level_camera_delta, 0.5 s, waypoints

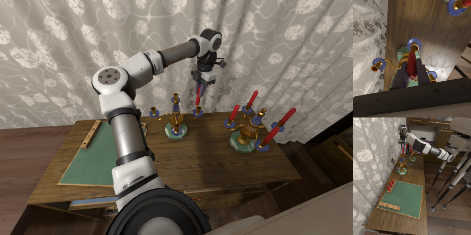R 110 370 513, -4 100 -1, 51 2 -86, 19. Base. Camera 1445, 0 73 69, 100 0 0

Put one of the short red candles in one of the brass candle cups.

R508510495500500500496 B500500500
